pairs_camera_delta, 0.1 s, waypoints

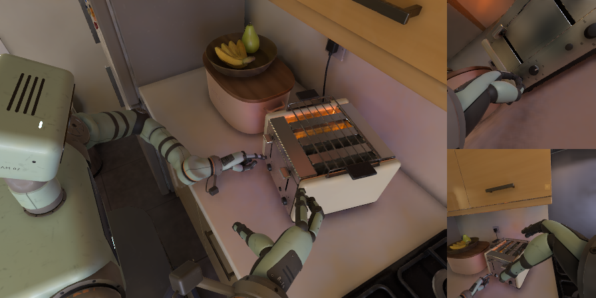R 65 87 394, -11 -32 94, 90 -44 -4, 81, tips 13 -10 103, 18 89 104, 3 90 105. L 92 62 937, 70 38 61, -60 76 22, 0, tips 28 -66 79, 24 -91 102, 4 -34 54. Camera 758, -4 -66 -75

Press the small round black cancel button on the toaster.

R: position x=+0 y=+0 z=+1 rotation rx=+0.0 ry=+0.0 rz=+0.0 | L: position x=+4 y=-1 z=+1 rotation rx=-0.1 ry=+0.3 rz=+0.5 thumb thumb_x=+0 thumb_y=+0 thumb_z=+0 index index_x=+0 index_y=-2 index_z=-1 middle middle_x=+0 middle_y=+0 middle_z=+0
